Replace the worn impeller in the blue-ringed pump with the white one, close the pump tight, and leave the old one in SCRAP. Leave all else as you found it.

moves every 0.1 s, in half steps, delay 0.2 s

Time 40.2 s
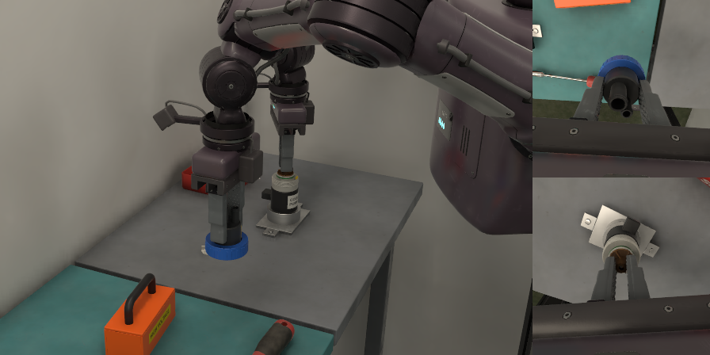C524 R511637574500600500488500599012e562538619 L488623484500600500540500591038e523532422

R504470499
R503464497
R502450499
R499446504
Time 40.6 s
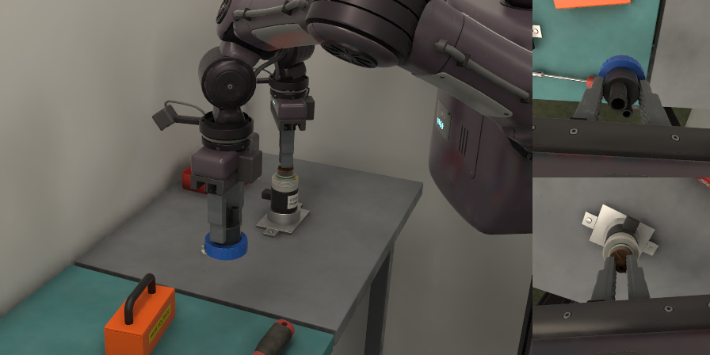C524 R511635574501600499488501599012e563537618 L488623485500600500540500591038e523532422

R484472525
R465504548
R453524564
R447534572e469508500
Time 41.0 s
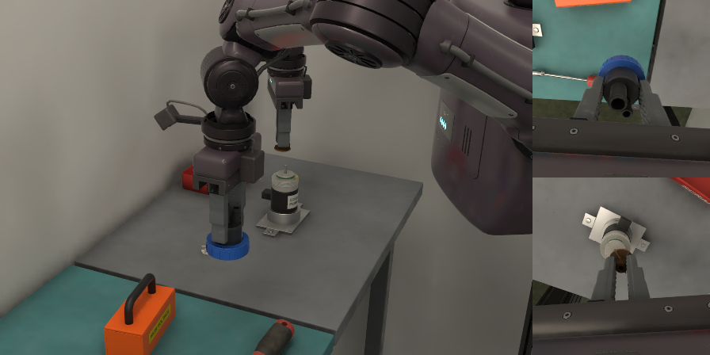C524 R508627578500600500488500599012e567533617 L488623484500600500540500591038e523532422

R448536576e465510501
R448536576e461516502
R447536574e457520501
R445536574e451520496
